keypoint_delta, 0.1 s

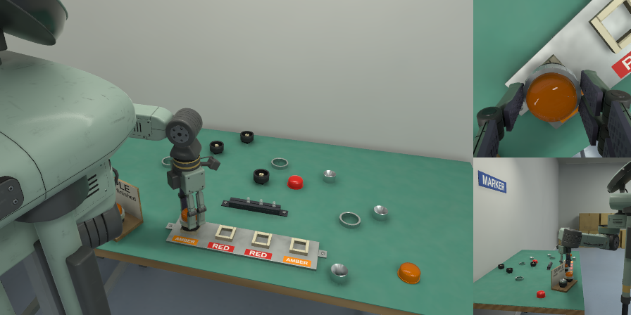R -112 658 796, 0 100 -1, 54 -1 -84, 54. Base. Camera 716, 0 52 85, 100 -1 0

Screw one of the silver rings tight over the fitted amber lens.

R499500501535500503463500496 B500500500
